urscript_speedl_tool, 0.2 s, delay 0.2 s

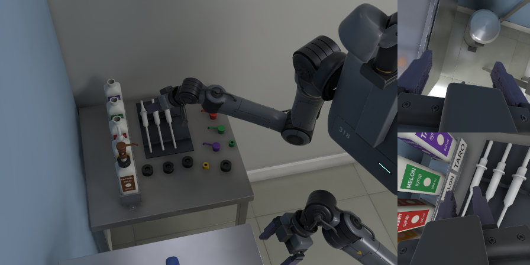R -152 1350 1192, -63 72 29, 68 32 66, 28. L 202 1268 603, -47 87 -16, -31 0 95, 94. Base. Camera 2243, 0 78 62, 100 0 0

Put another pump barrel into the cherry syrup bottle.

speedl(in_tool([0.091, 0.154, 0.130, -0.96, -0.44, 0.57]), a=5) # right
rq_move(178) # right
speedl(in_tool([0.000, 0.000, 0.000, 0.00, 0.00, 0.00]), a=5) # left
rq_move(0) # left
set_base([0.000, 0.000, 0.00])
